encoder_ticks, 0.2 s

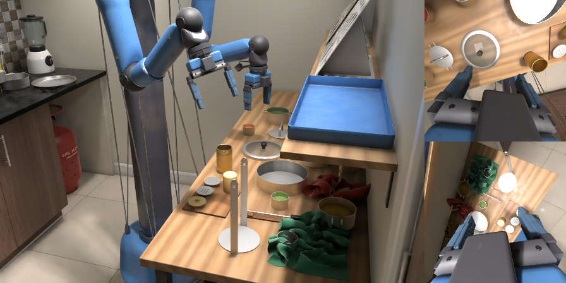R joints -10 8 126 0 -109 34, 507 -139 386, 41 7 -91, -36 -90 -24, 94. L joints 6 -19 127 0 -107 -6, 308 239 231, 0 0 -100, 0 -100 0, 94. Torso joints 845. Base. Camera 1326 -858 740, -70 59 -41, 65 76 -2
1933,2136,3485,2047,807,2440,94,2114,1827,3491,2048,827,1982,94,845,0,0,2048

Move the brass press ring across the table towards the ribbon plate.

1934,2133,3491,2048,805,2441,94,2113,1823,3495,2048,827,1983,94,845,20,5,1987
